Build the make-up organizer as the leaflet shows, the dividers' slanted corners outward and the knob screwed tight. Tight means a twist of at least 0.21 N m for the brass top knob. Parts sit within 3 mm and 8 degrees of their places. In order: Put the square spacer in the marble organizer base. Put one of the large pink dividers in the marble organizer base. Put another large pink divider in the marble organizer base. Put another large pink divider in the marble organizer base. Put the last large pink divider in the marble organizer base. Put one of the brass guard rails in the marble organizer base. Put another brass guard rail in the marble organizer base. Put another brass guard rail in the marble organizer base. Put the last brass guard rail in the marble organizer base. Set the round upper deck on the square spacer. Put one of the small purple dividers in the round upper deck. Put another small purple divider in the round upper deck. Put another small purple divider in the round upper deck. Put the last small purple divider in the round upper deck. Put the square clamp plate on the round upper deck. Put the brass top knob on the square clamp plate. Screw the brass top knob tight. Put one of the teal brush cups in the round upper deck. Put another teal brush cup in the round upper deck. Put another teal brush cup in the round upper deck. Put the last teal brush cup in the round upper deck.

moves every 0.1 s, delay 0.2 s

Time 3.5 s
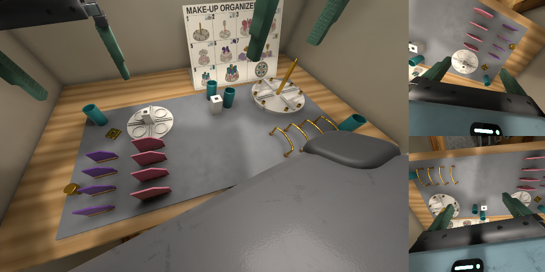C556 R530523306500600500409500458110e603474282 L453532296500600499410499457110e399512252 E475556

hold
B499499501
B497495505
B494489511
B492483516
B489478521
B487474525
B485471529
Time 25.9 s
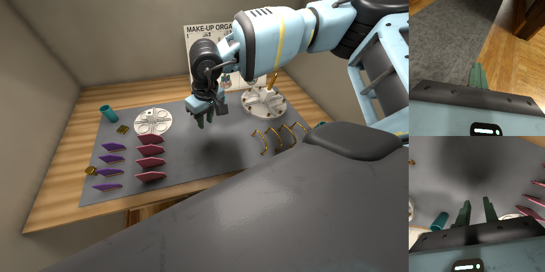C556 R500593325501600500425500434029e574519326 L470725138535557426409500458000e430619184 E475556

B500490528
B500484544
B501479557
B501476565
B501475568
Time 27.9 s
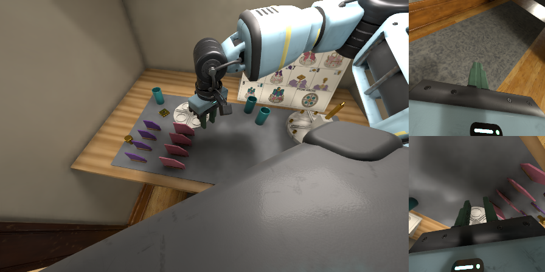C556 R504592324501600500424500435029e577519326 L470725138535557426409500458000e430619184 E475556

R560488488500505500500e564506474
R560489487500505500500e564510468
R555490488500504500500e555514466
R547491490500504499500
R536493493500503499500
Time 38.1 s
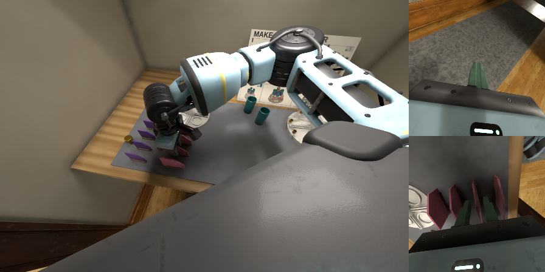C556 R474608307500600500483500401029e547536328 L470725138535557426409500457000e430619184 E475556

hold
hold
hold
R500485500
R501468500
R505452501500503500500e508470499
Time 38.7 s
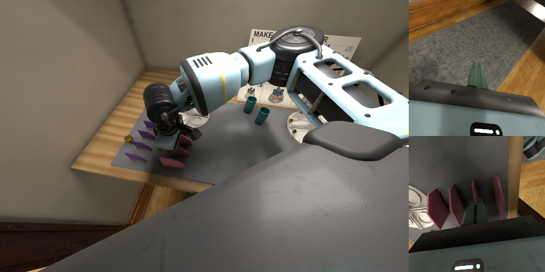C556 R474608307500600500483500401003e547536328 L470725138535557426409500457000e430619184 E475556

R513446503500509500500
R533459508500523500500
R554479513500537500500
R564493516499545500500
R566498516499547500500e569497490
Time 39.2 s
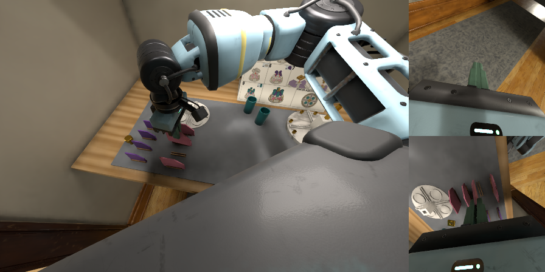C556 R481585309500600501466501406003e556524328 L470725138535557426409500457000e431619184 E475556

R566501516499547499500
R566501516499547499500
R566501516500547499500
R567501516500547499500
R566500516500547500500e560512461
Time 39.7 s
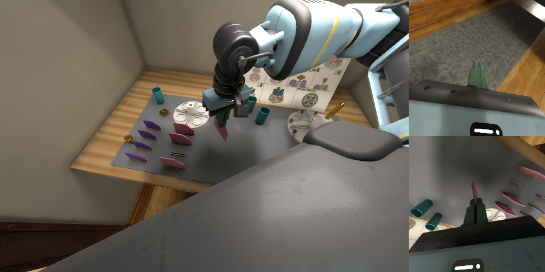C556 R516583318500600500407500464003e593524322 L470724138535557426409500458000e430619184 E475556

R567500516500547500500e556513455
R566500516500547500500
R566501516499547499500
R566500517499547499500
R567501517500547499500
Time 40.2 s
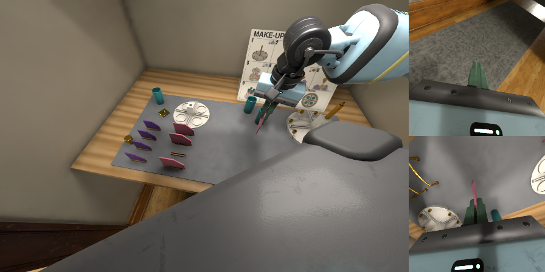C556 R552583326499600500413499550003e625531300 L470725138535557426409500458000e430619184 E475556

R567500516500547500500
R563502516500545500500
R555512514500539499500e509512474
R542524511500529499500e506511482
R524529507500517499500
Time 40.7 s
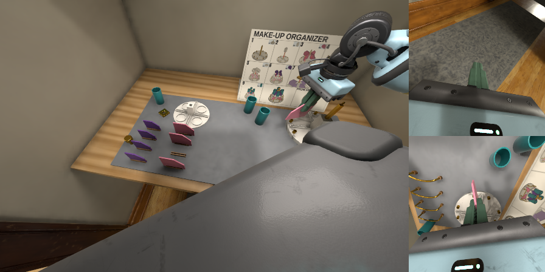C556 R587583335499600499483500599003e638540279 L470725138535557426409500458000e430619184 E475556

R509528503500507499500
R501520501
R500512501
hold
R500501500
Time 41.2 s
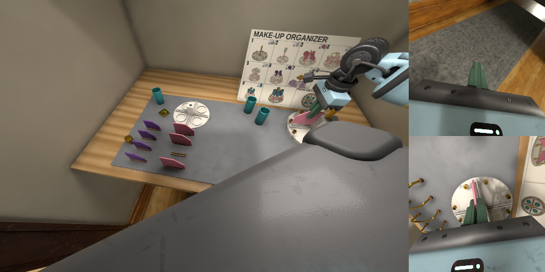C556 R599597338500600499513501599003e640543273 L470725138535557426409500457000e430619184 E475556

hold
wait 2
R501501500
R503502500
R504503500
R504503500
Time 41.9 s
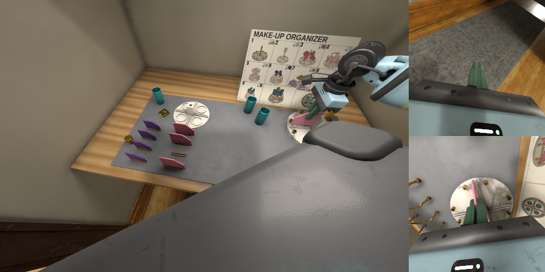C556 R599598338500600499512501599003e640543273 L470725138535557426409500457000e430619184 E475556

R505503499
R504504499
R501505500
R500505501
R500505501
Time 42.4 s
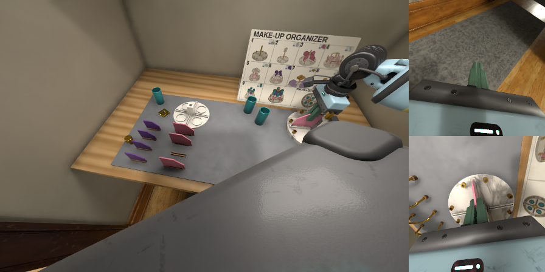C556 R601600338500600499512501599003e641543272 L470725138535557426409500457000e430619184 E475556

R500505500501500501500
R500505500
R499504500
hold
hold
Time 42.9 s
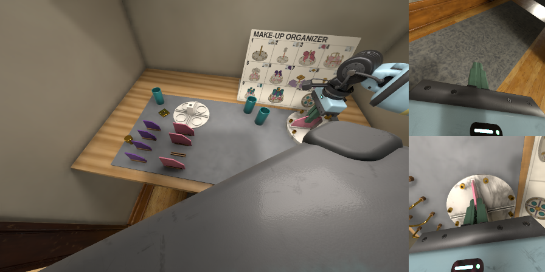C556 R601603338500600500512500599003e641543272 L470725138535557426409500457000e430619184 E475556

R499500500500500500511
hold
hold
R500489500
R500475500
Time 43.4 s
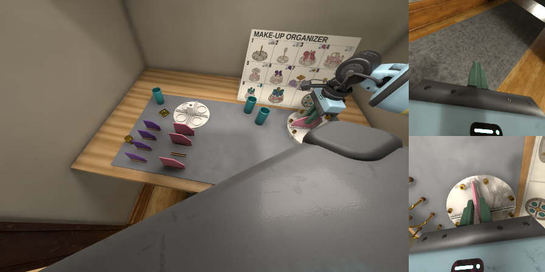C556 R601603338500600500512500599014e641543272 L470725138535557426409500458000e430619184 E475556

R492461498500494500500e499501503
R480454495500486500514e496499511
R462464492500475500500e493494520
R445486489500464499500
R435501487499458499500
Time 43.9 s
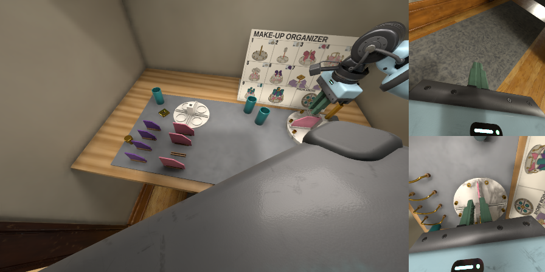C556 R595586337500600501498499600021e640543273 L470725138535557426409500458000e430619184 E475556

R433505486499456500500
R433505486500456500500
R433505486500456501500
R434505485500456501500e462483546
R434505484500456500500e456481545 Le500500500
